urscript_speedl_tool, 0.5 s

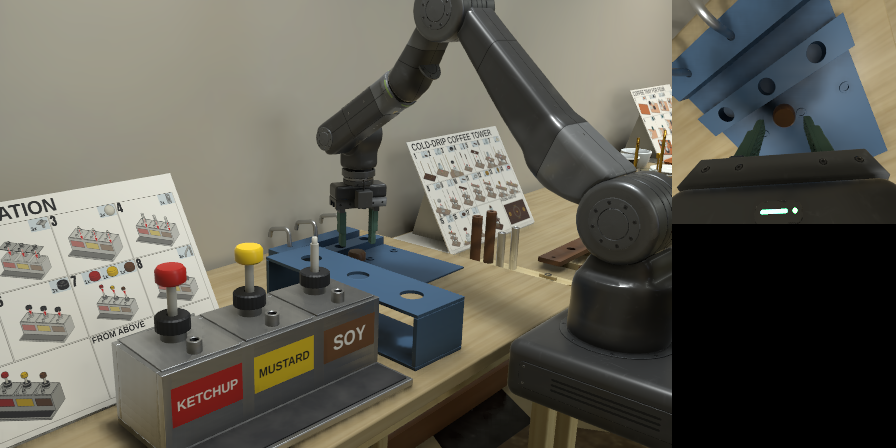R 49 450 1454, 0 100 0, 95 0 31, 55. Base. Camera 503, 0 28 96, 100 -1 0

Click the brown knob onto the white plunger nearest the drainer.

speedl(in_tool([0.001, 0.001, 0.056, 0.00, 0.00, 0.00]), a=5)
rq_move(127)
set_base([0.000, 0.000, 0.000])
